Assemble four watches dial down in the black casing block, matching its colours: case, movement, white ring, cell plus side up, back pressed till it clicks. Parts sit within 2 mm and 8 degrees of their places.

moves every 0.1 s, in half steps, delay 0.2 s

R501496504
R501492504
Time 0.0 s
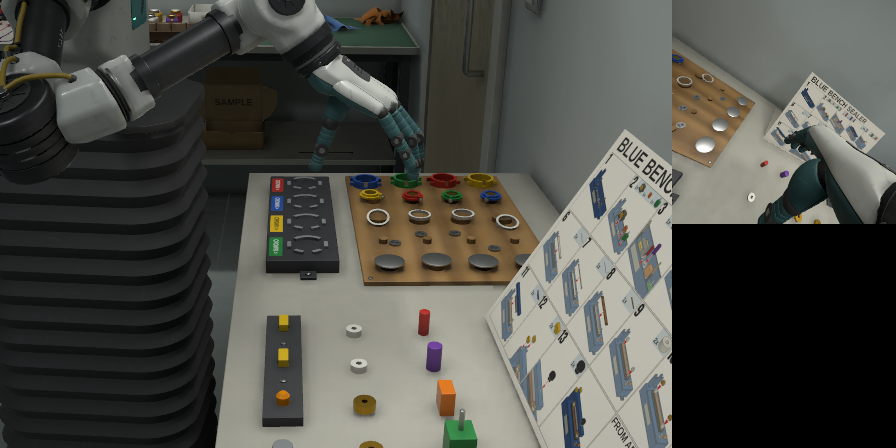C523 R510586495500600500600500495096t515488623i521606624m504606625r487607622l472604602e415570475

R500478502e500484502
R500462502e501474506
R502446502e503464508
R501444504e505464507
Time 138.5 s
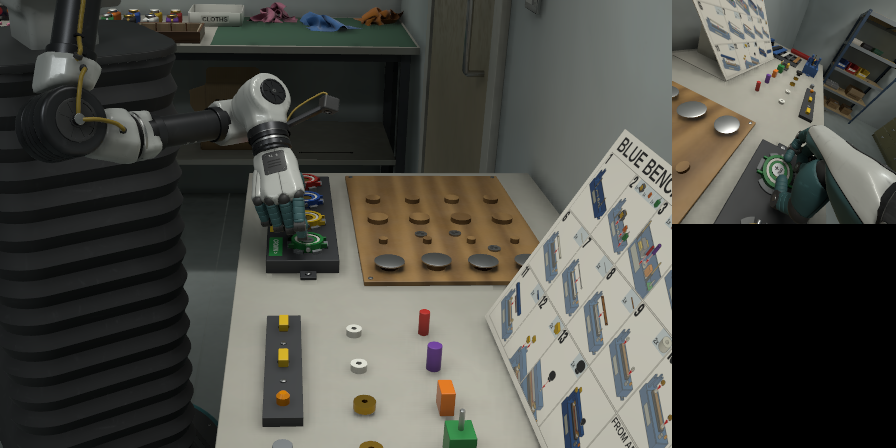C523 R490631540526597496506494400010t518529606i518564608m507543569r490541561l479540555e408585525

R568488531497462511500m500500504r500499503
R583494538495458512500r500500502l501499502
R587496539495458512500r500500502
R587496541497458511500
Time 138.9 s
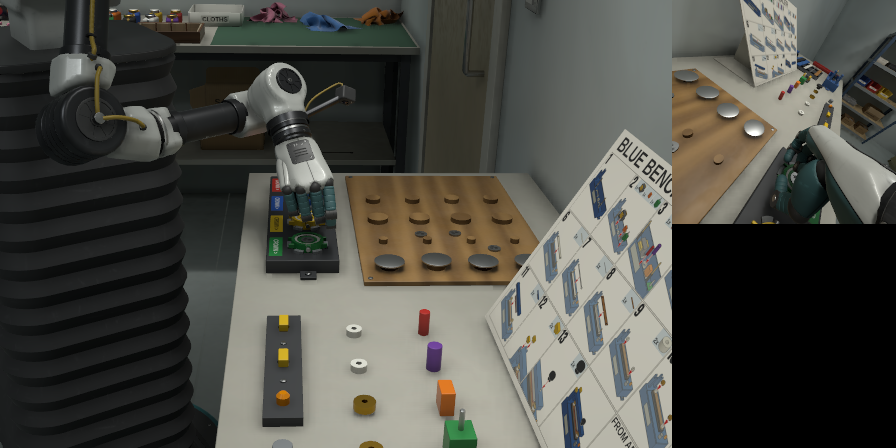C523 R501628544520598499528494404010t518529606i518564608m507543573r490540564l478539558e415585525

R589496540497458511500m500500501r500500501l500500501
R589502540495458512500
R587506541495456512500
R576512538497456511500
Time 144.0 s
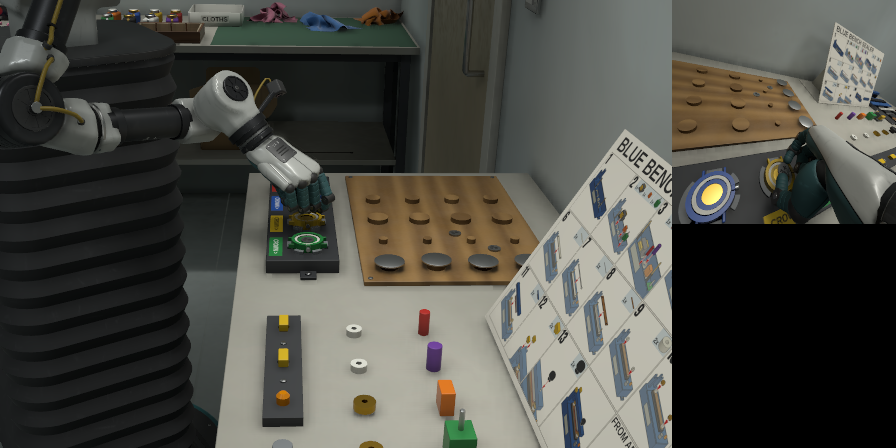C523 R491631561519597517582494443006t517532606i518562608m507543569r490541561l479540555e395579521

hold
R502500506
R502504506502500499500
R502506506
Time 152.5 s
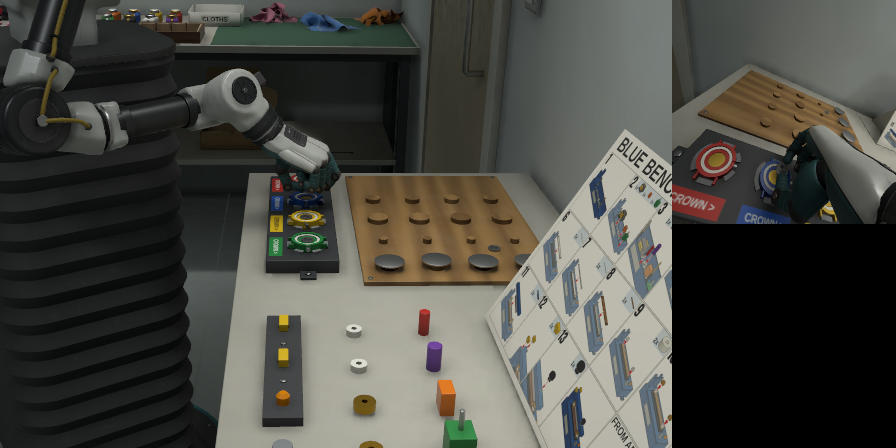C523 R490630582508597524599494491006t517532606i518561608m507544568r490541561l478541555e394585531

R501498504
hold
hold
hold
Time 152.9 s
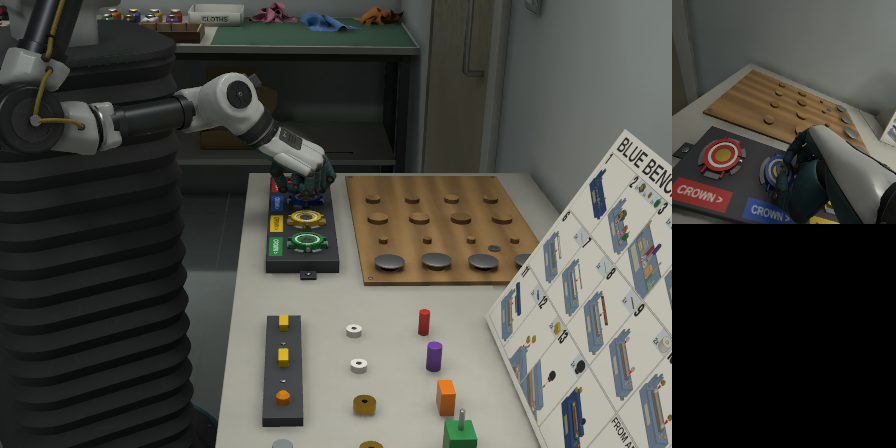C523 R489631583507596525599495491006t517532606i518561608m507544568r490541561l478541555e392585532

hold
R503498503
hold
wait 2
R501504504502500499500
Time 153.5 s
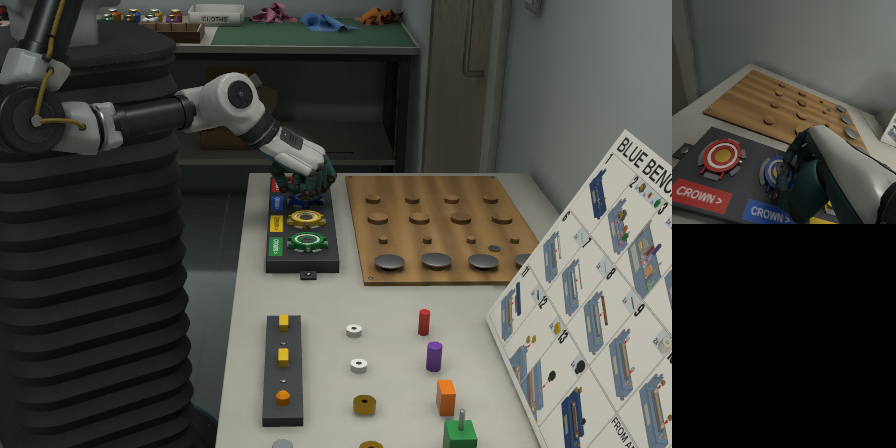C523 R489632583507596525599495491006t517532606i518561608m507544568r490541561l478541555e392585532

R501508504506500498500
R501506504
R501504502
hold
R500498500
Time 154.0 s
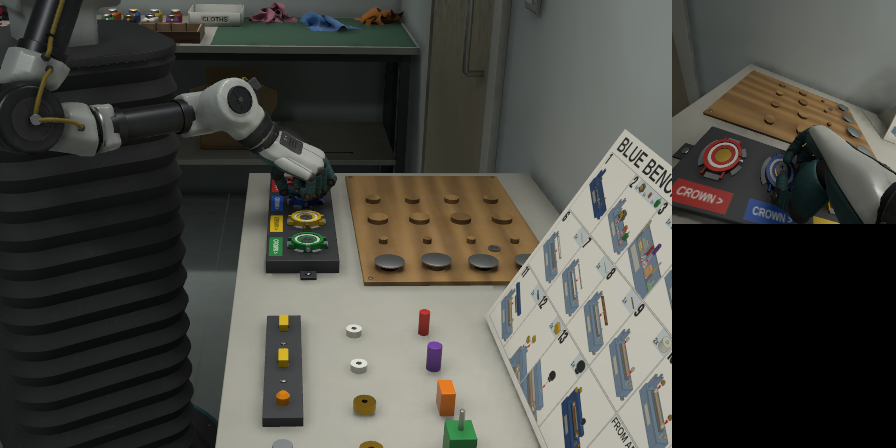C523 R490633583508596528599494490006t517532606i518561608m507544568r490541561l478541555e392584531

R500498500
hold
hold
hold
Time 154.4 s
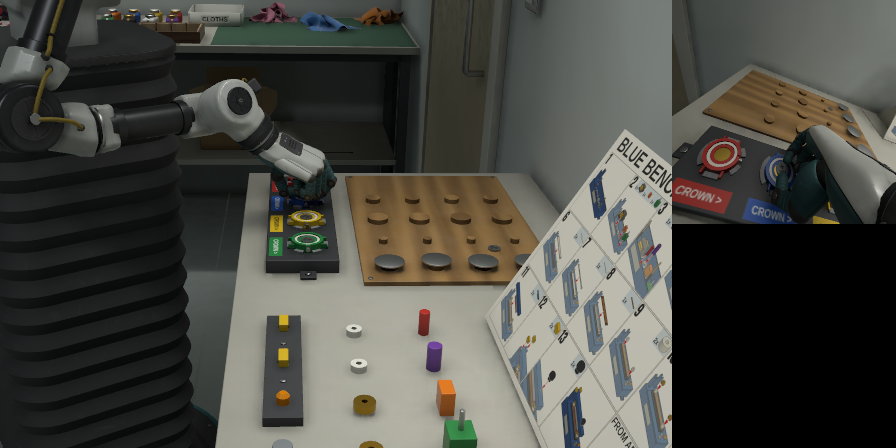C523 R490633583508596528599494490006t517532606i518561608m507544568r490541561l478541555e392584530

Ri500498499
Rt500501500i500499500
R501498502500498500500t500499500i500501500
Rt500497500i500503500
R500490500
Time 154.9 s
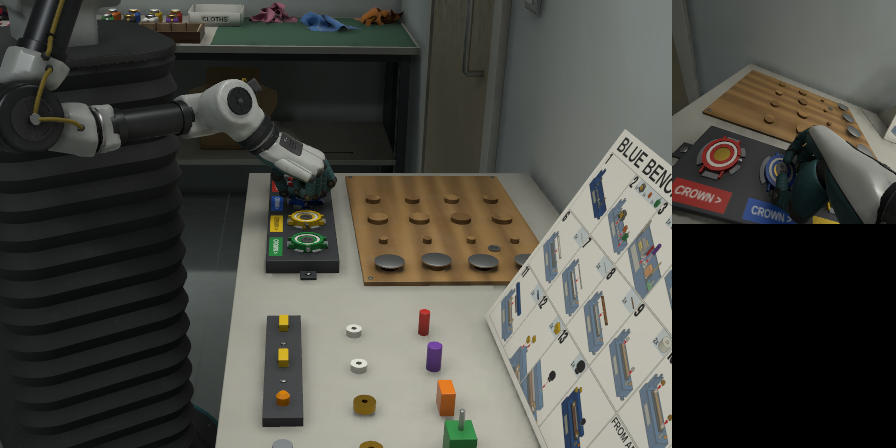C523 R490633583508596528599494490006t517532606i518562608m507544568r490541561l478541555e392584530

R501482498500498500500
R509478495498496501500m500500502r500500502l500500501
R523480492496494501500m500500504l500500502
R551484482492490500500m500499504
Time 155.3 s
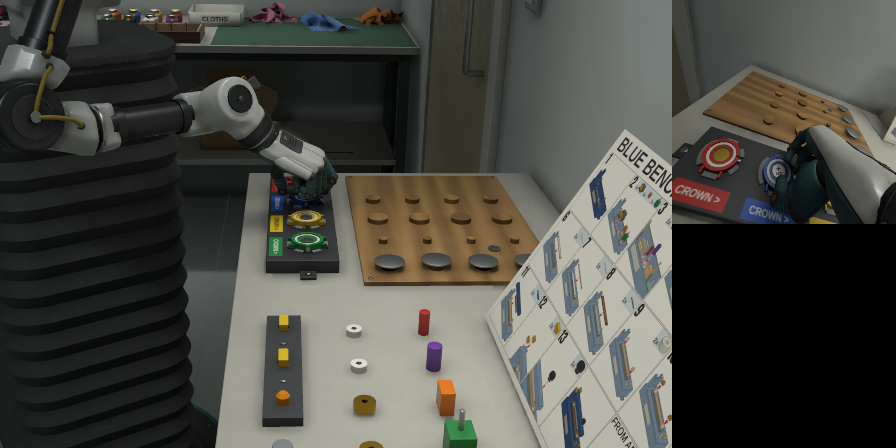C523 R490632582508596528600494492010t517529606i518564608m507544569r490541561l478541555e394583527

R577490469490484501500m499500503r500500502l500500502
R594494463490482501500m499500502r500500502
R599496459490482501500r500500502
R601496459489482499500m500500501r500500502l501499501
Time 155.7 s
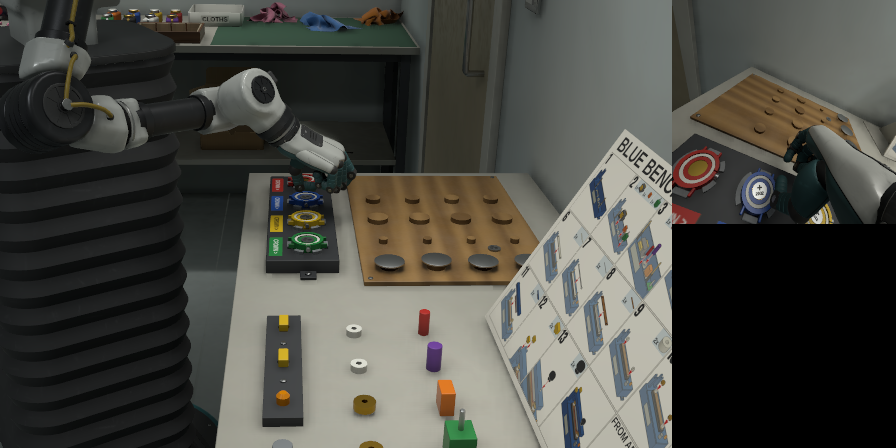C523 R499629578505597524600495500010t518529606i518564608m507543573r490541563l478540557e410576515

R603496458489482499500
R601496459489484499500
R600496457489484499500l500499501
R600496457487482499500
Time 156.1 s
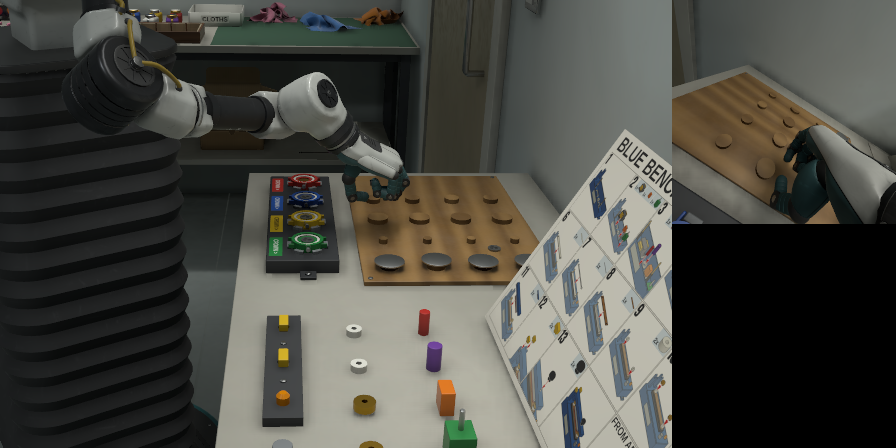C523 R521629568502598517599496514010t518529606i518565608m506544574r490541566l478540559e434565507

R600496457487482499500
R600502457489482499500
R596506458489482499500l501500500
R583512463487482499500
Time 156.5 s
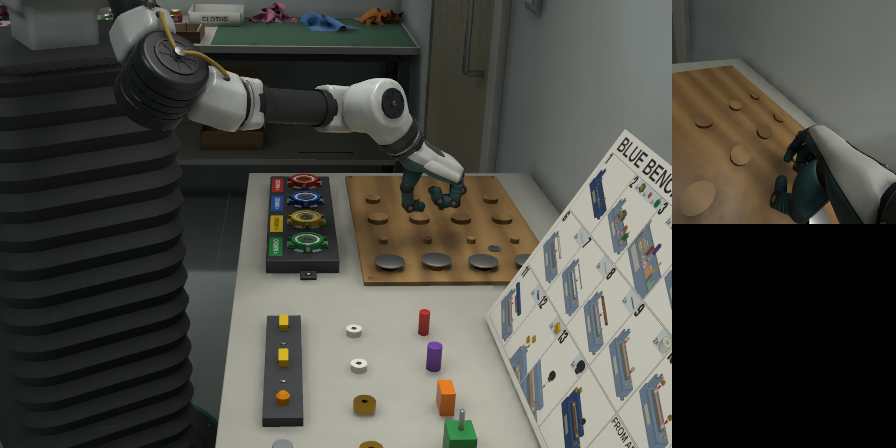C523 R543629558500600509596497527010t518529606i518565608m506544574r490541566l478539560e447566513

R567516472487482499500
R545522484491486498500
R523522492493492498500
R507514496496496499500
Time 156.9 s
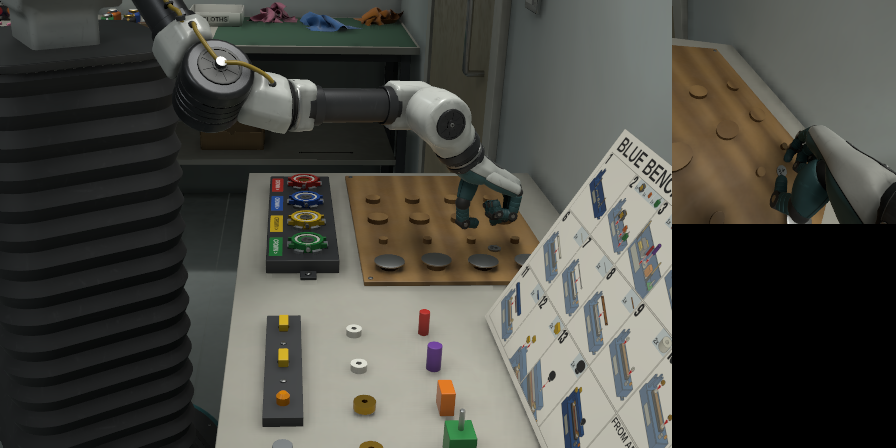C523 R561632549499600502592500540010t518529606i518565608m506544574r490541566l479539560e461570528

hold
hold
hold
hold
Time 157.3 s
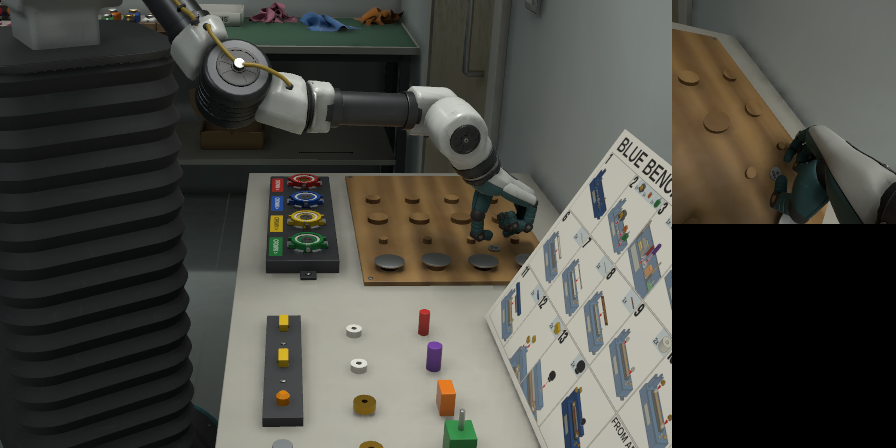C523 R565635547499600500590501543010t518529606i518565608m506544574r490541566l479539560e465571533

hold
R496494501
R494494502
hold
hold
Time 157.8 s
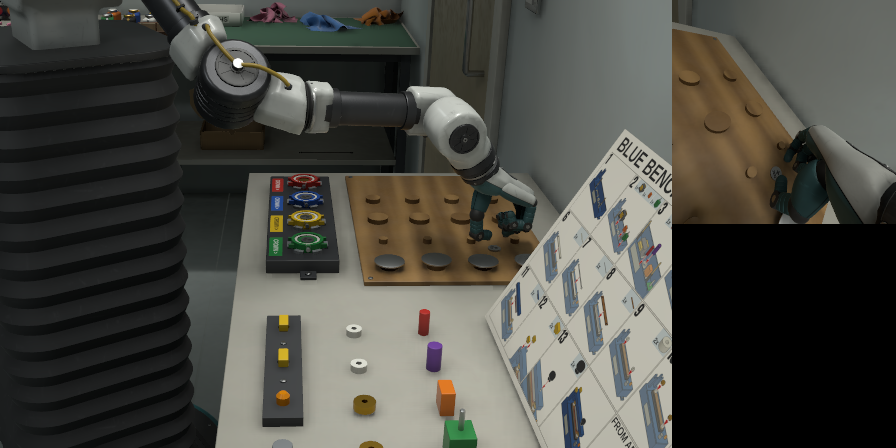C523 R565635547500600499590501543010t518529606i518565608m506544574r490541566l479539560e465571533

hold
R496504501
R496512499501500498500
R496516501
R496516501
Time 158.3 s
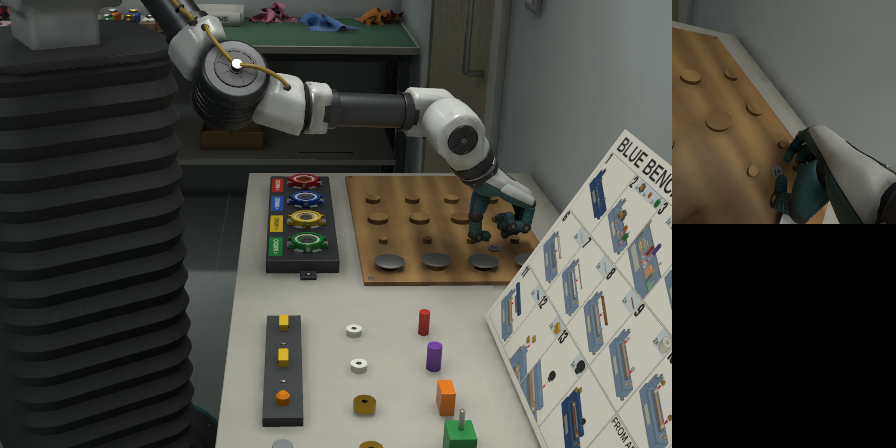C523 R564636547500600499590500543010t518529606i518565608m506544574r490541566l479539560e464571533

R497510503
R499506502
R498500501
hold
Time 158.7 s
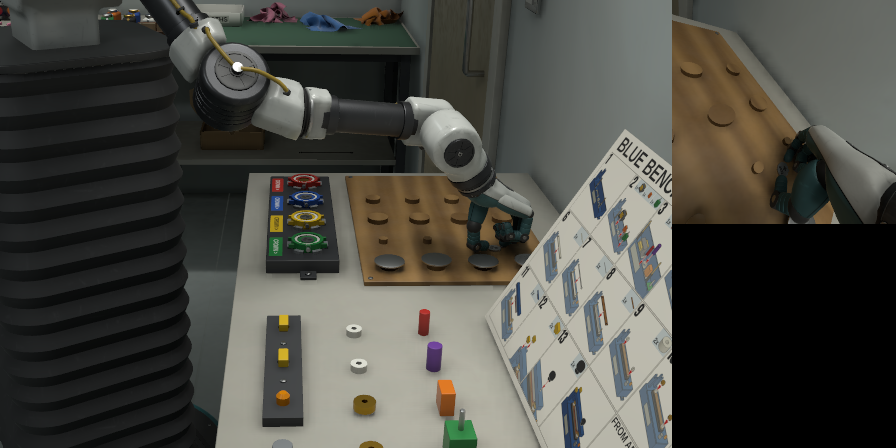C523 R564640547501600500590499543010t518529606i518565608m506544574r490541566l479539560e464573534

R496496501
hold
Rt500505500i500495500
R496496501500498500500
Ri500495500
R498498501500498500500t500499499i500499499
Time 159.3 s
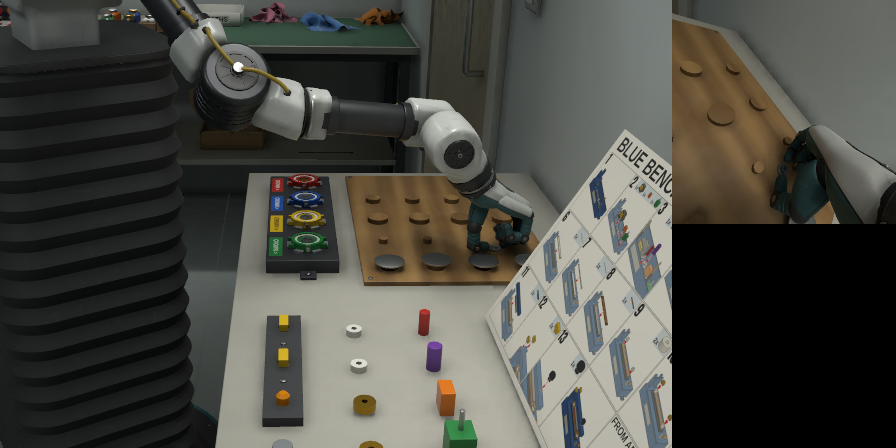C523 R564640547501600500590499543009t518530606i518564608m506544574r490541566l479539560e464573535

R498498501t500500498i500497498m500500498r500500498l500501498
R496498501500498500500m500500497r500500497l500500497
R497496503498496501500t500502499m500500497
Rm500500497r500500497l500500498
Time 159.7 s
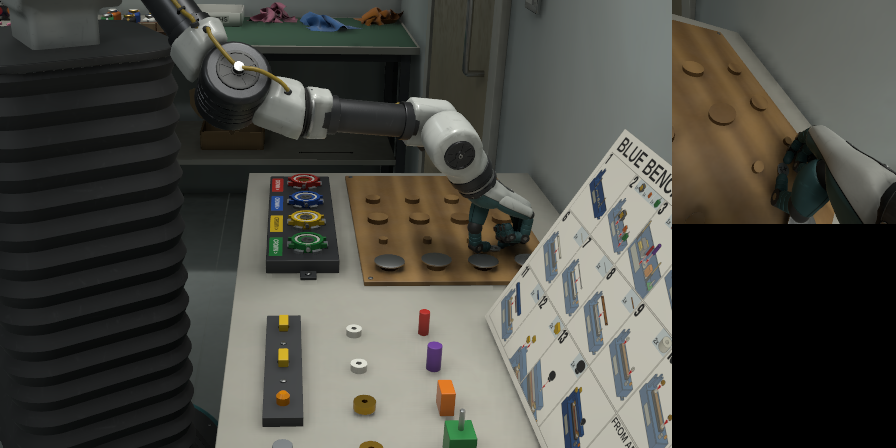C523 R564640547501600500590499544007t517531606i518561608m506544574r490541566l479539559e465572535

R499496502500498500500m500500497l500501498
Rr500501498
R498494501500498500500
R498488501
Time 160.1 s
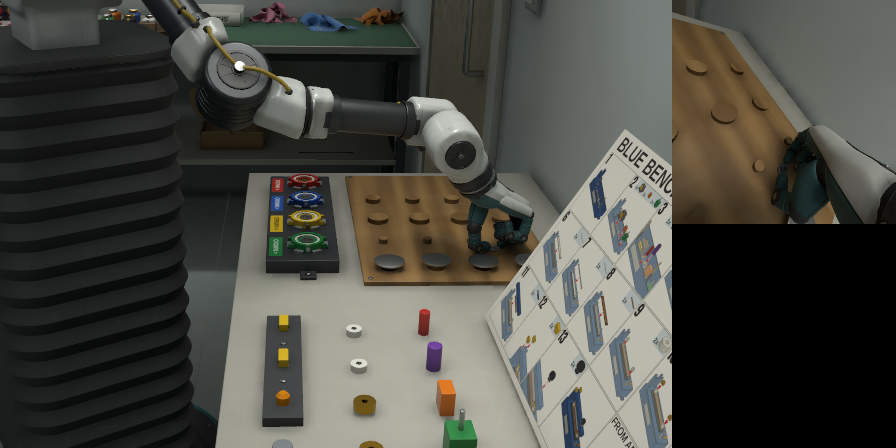C523 R564640547500600500589500546006t517531606i518562608m506544569r490541562l478539556e465572535

R497480503
R490468509502500499500
R477458516
R453458533504498501500
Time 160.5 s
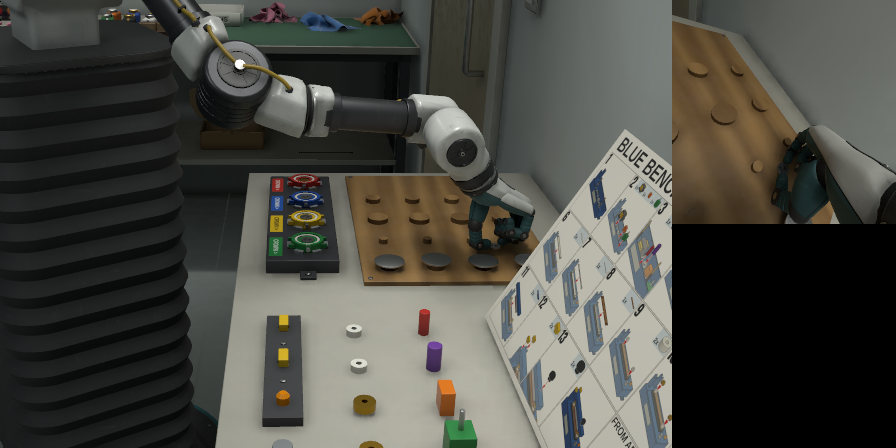C523 R564638547500600500588500547006t517531606i518562608m506544568r490541561l478540555e465572534

R430464550507498502500
R415478562509498504500
R410488567509496504500
R409496570509496504500
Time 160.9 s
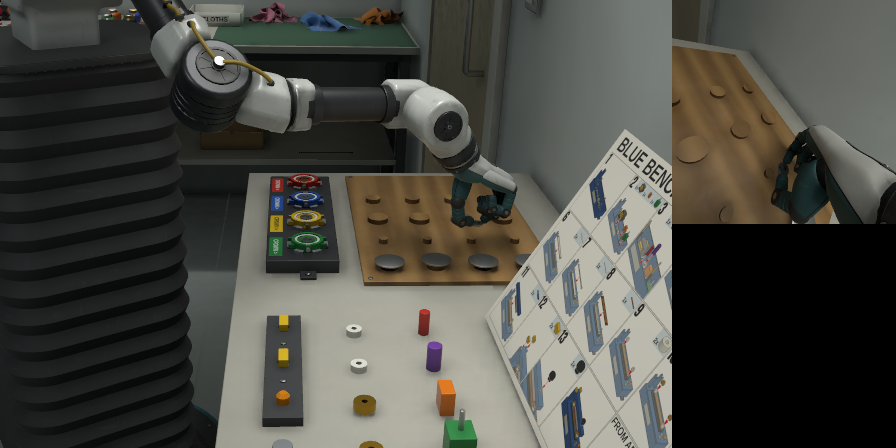C523 R555631554500600503588499548006t517531606i518562608m506544568r490541561l478540555e457569523

R411498569509498504500
R409498570509498504500
R411498569507496504500
R409498570507496504500
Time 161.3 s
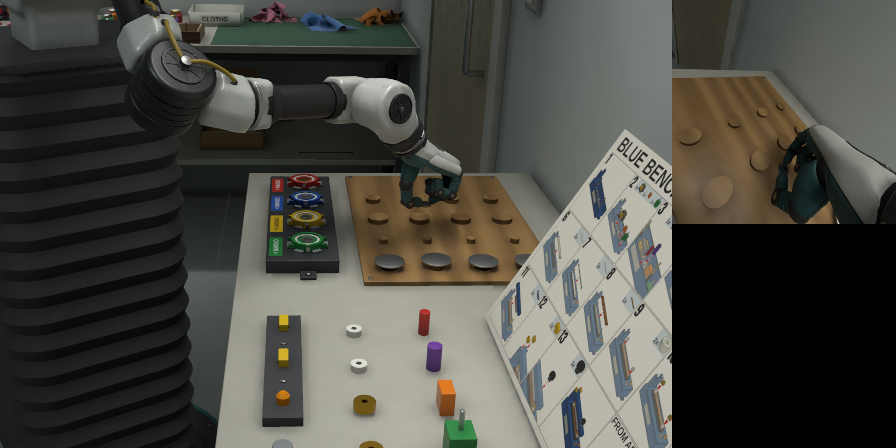C523 R536629568498600509587498549006t517531606i518562608m506544568r490541561l478540555e446569515

R411498569509498504500
R411500569509498504500
R413500569507496504500
R411498571507496502500
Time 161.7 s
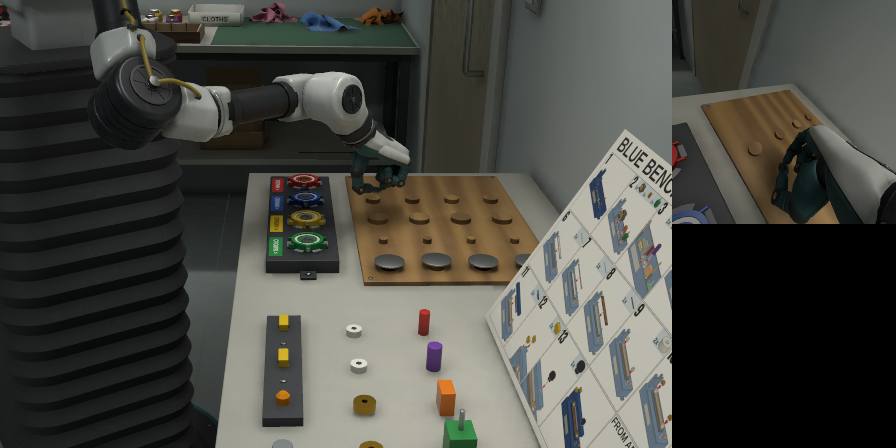C523 R517629583495599515586497551006t517531606i518562608m506544568r490541561l478540555e434575516

R413498569507498502500
R423500560509498504500
R438502548507496504500
R459506532505496503500
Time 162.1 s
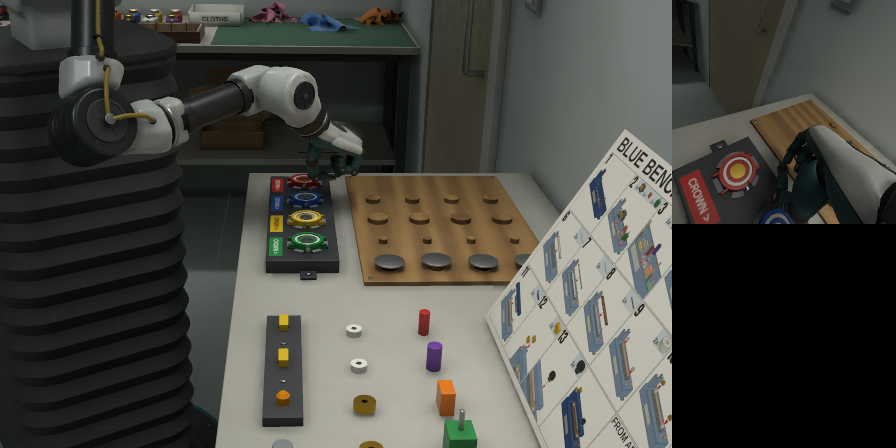C523 R498629598493598520585495552006t517531606i518562608m506544568r490541561l478540555e415587529

R478510520504498501500
R492506510502500501500
hold
R501498504
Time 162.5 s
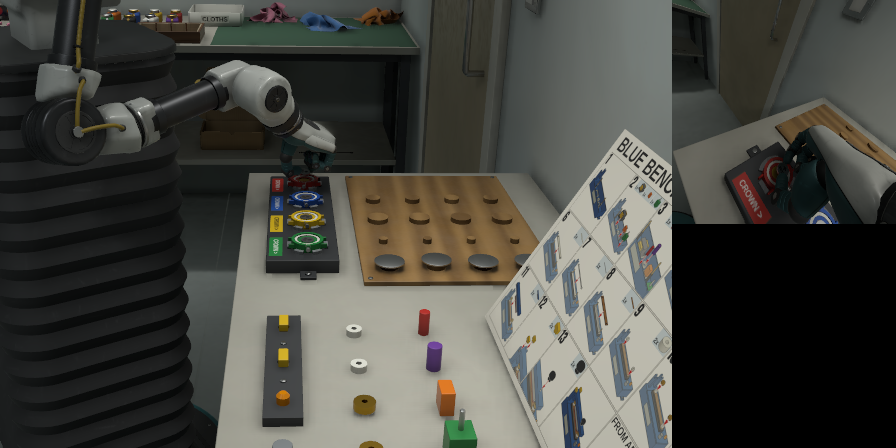C523 R488631605491597525584494553006t517531606i518562608m506544568r490541561l478540555e404591538

hold
hold
hold
R501500502
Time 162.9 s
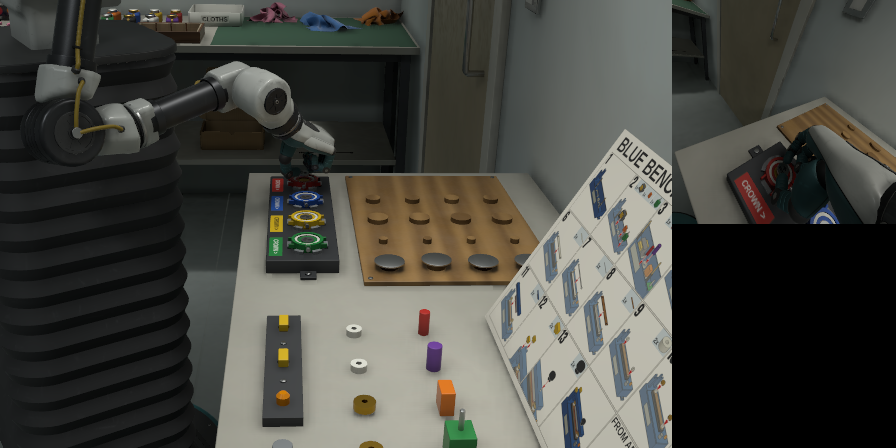C523 R488631605491596525584494553006t517531606i518562608m506544568r490541561l478540555e404591539

R503500503
hold
hold
hold
R499504502502500501500
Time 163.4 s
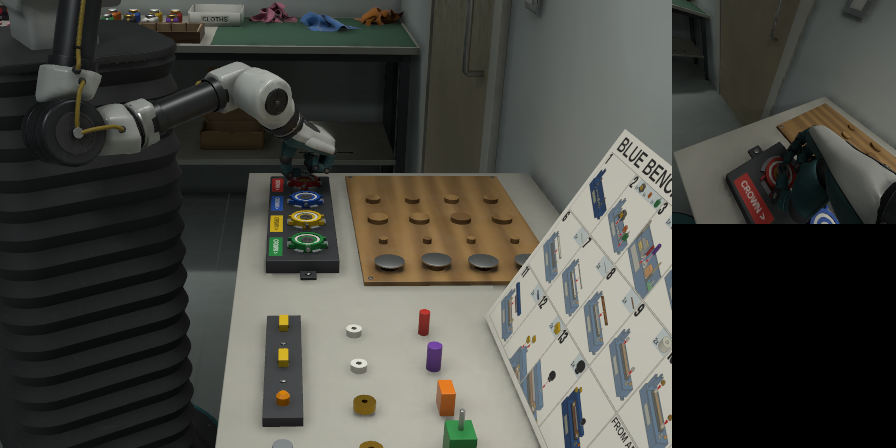C523 R488631606491596525584494553006t517531606i518562608m506544568r490541561l478540555e404592539

R499508502503500503500
R501508502
R502504501501500502500
hold
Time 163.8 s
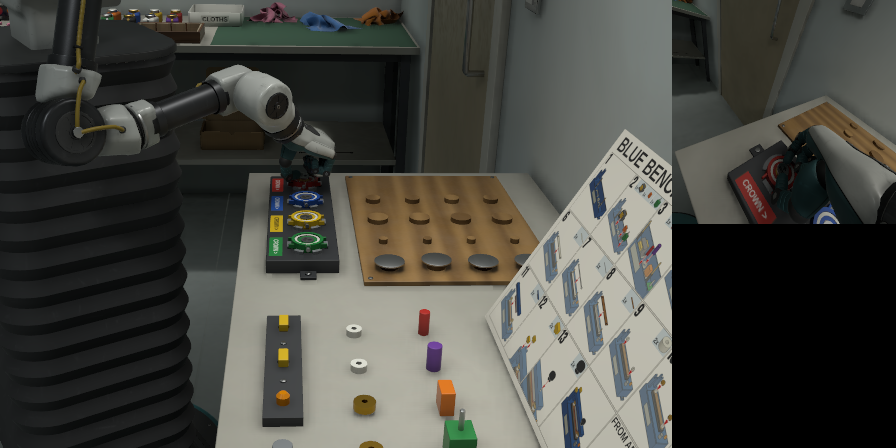C523 R488633606489596526585495553006t517531606i518562608m506544568r490541561l478540555e404591538

R502500499
hold
hold
hold
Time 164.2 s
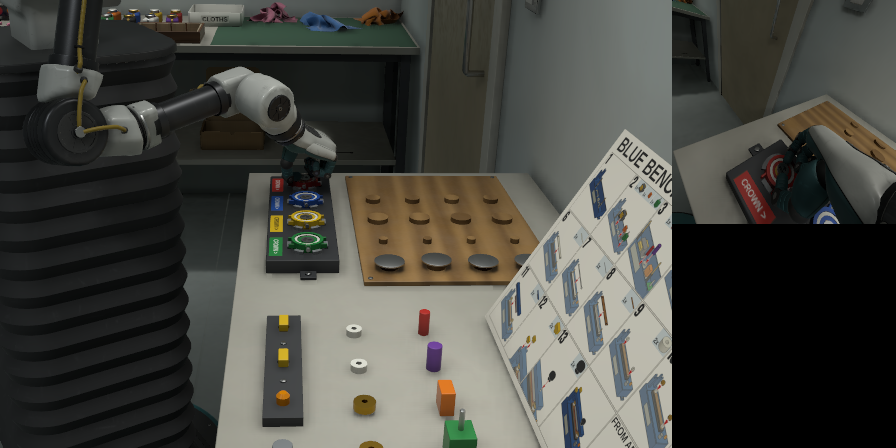C523 R488633605489596526585495553006t518532606i518562608m506544568r490541561l478540555e405591538

Ri500498500
Rt500500501i500499500
Rt500497500i500502500
hold
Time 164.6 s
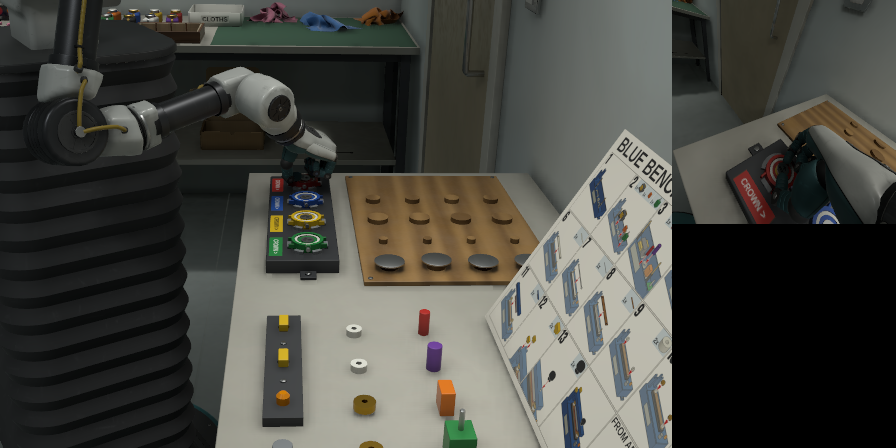C523 R488633605489596526585495553006t518532606i518562608m506544568r490541561l478540555e405591537

hold
hold
hold
R502490501t499493501i499508500m500500501r500500501
R503482497t497485502i498517499m500500503r500500502l500500502
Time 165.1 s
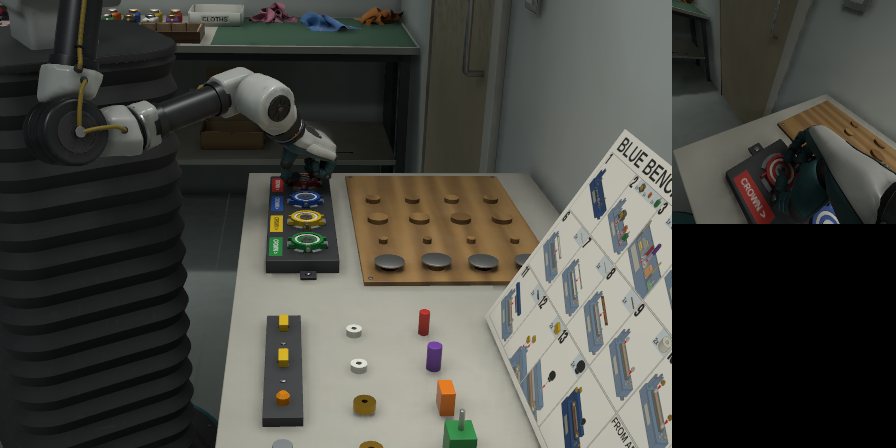C523 R488633605489596526585495553009t518529605i518563608m506544568r490541561l478540555e405591537

R506484490498506501500t497485501i498513499m500500504r500499503l501499503
R509490479496516501500t499493500m500500504r500499503
R521492455494532502500i500501500m500500503r500499503l501499502
R533494429490544503500i500499500
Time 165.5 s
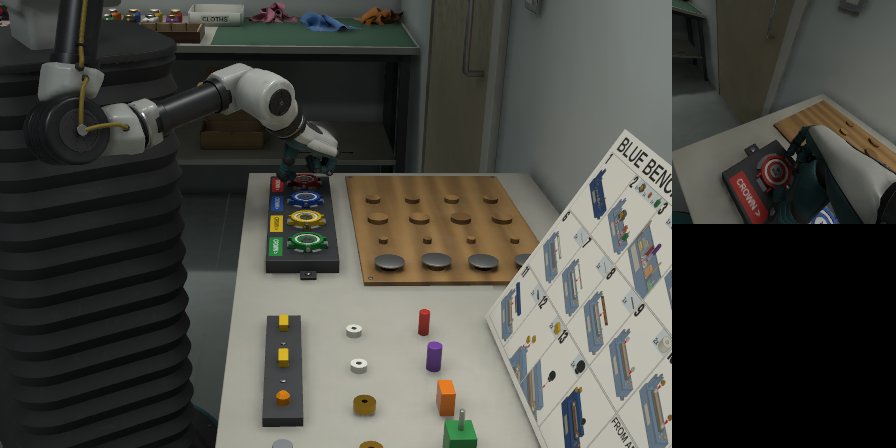C523 R489631603489596526586496550030t515516607i516578607m506543572r490541563l479539558e406590535

R539498413488548503500l500500501
R543498406488550503500t500501500
R545498403488550503500
R546498403488550503500
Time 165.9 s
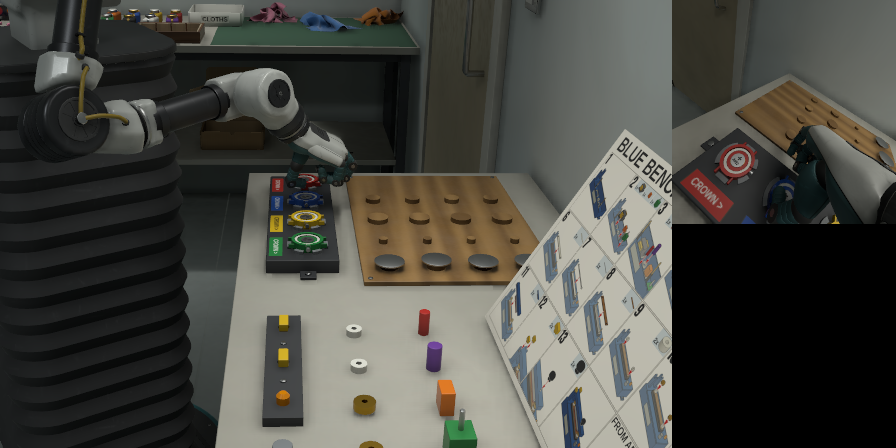C523 R496630587495597522598500522029t516516607i516577607m506543574r490540566l479539559e409584525

R545498403488550501500
R545498403488550501500
R545498403488550503500
R546498403488550503500
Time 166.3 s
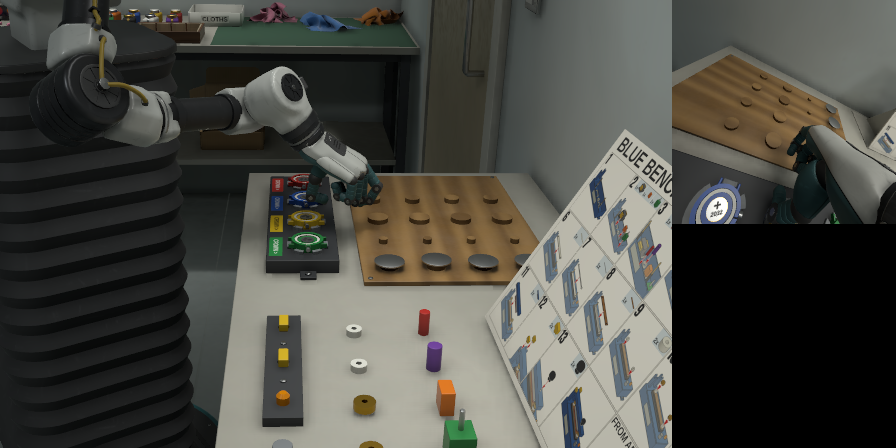C523 R506630566500599516599503485028t515517607i516577607m506543574r490540566l479539559e420572510

R546496403488550503500
R544498408488550503500
R540500417486550504500
R532502434488546503500
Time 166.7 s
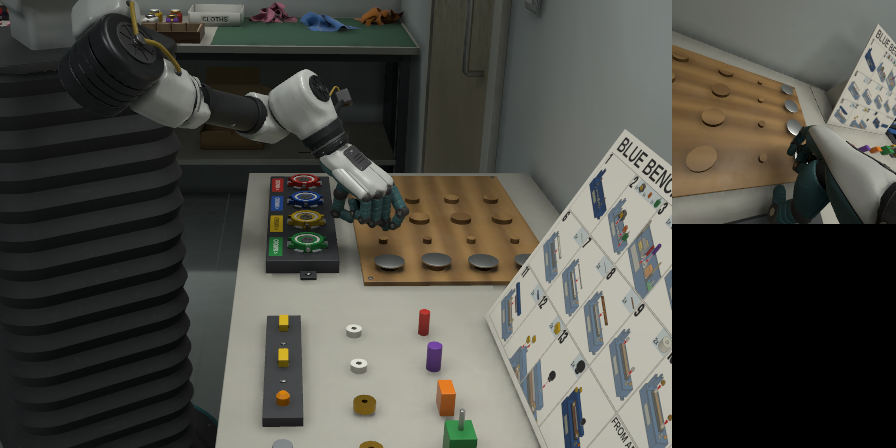C523 R516631544502600508587502450028t516517607i516577607m506543574r490540566l479539559e433558502

R520506457490536503500
R509512479494524502500
R503510495496512501500
R500502500498504501500
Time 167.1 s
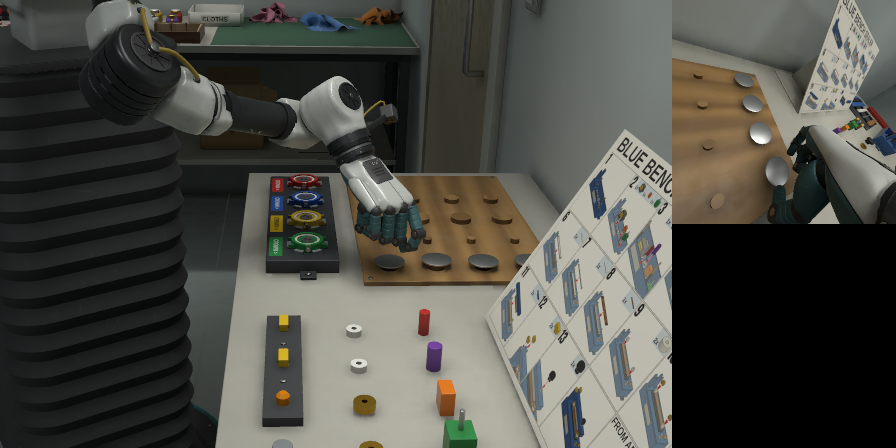C523 R521632531501600501568500427028t516517607i516577607m506543574r490540566l479539559e437562506

hold
hold
R501506502
R502514499
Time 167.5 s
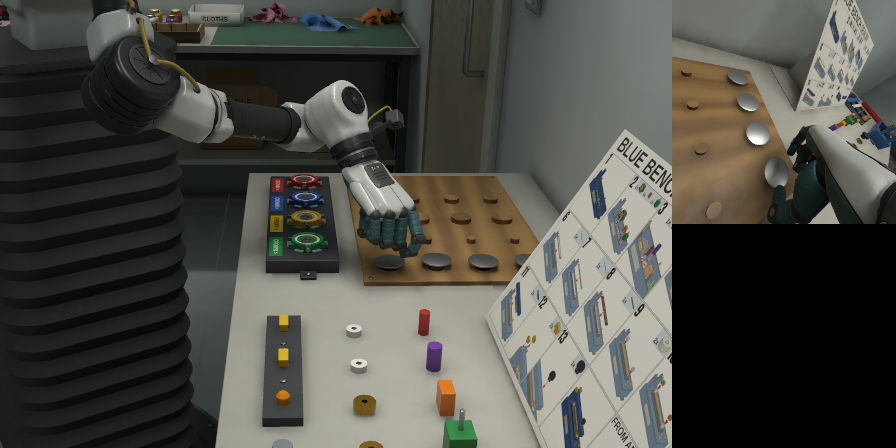C523 R522633530500600500565500424028t516517607i516577607m506543574r490540566l479539559e437566509

R502516501
R501514502
R499510502
R501506502
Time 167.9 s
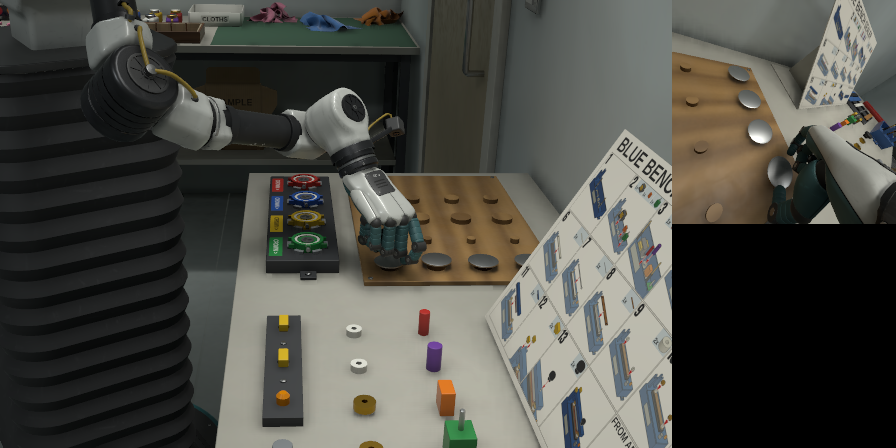C523 R522636530500600500565500424028t516517607i516577607m506543574r490540566l479539559e435569511

R501502502
hold
hold
hold
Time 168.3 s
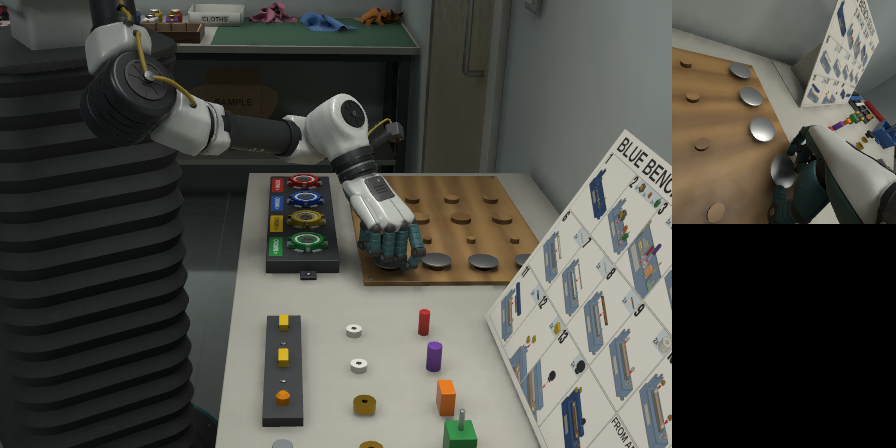C523 R522638530500600500565500424028t516517607i516577607m506543574r490540566l479539559e435571512

hold
R501496502
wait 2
R499496502
hold
Rt501505499i500495500
hold
R499498504501498502500t501505500
